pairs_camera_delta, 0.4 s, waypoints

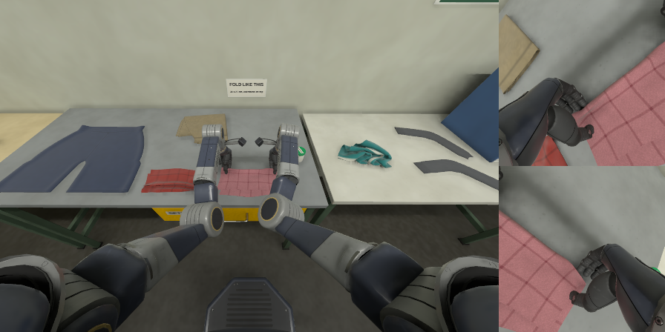R 116 13 794, 0 88 47, -8 -47 88, 36, tips 15 21 124, 21 72 125, 4 72 125, -13 72 121, -28 74 110. L -105 12 794, 0 88 48, -9 47 -88, 35, tips 15 -22 124, 21 -72 125, 4 -72 125, -13 -72 122, -27 -74 110. Base. Head 0 50. Camera 1492, 0 -64 -77

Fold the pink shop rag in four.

R: position x=+0 y=-36 z=-18 rotation rx=+14.4 ry=-0.6 rz=-0.1 thumb thumb_x=+0 thumb_y=+0 thumb_z=+0 index index_x=+0 index_y=+0 index_z=+0 middle middle_x=+0 middle_y=+0 middle_z=+0 ring ring_x=+0 ring_y=+0 ring_z=+0 little little_x=+0 little_y=+0 little_z=+0 | L: position x=+0 y=-35 z=-18 rotation rx=+14.2 ry=+0.0 rz=+0.0 grip=-1 thumb thumb_x=+0 thumb_y=+0 thumb_z=+0 index index_x=+0 index_y=+0 index_z=+0 middle middle_x=+0 middle_y=+0 middle_z=+0 ring ring_x=+0 ring_y=+0 ring_z=+0 little little_x=+0 little_y=+0 little_z=+0 | base forward=+0 left=+0 turn_left=+0.0
